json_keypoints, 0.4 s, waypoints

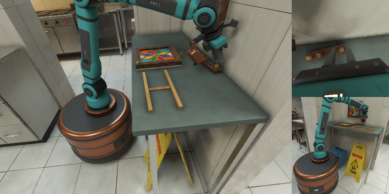R 780 -322 927, 46 4 -89, 9 -100 0, 29. Camera 396 -921 1232, 4 78 -63, 99 -10 -6
{"arm": {"points": [725.0, -326.3, 1033.7, 777.7, -297.2, 927.1, 781.9, -346.0, 927.1]}}

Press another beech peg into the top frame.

{"arm": {"points": [725.6, -325.7, 1024.2, 778.4, -296.5, 917.6, 782.6, -345.4, 917.6]}}
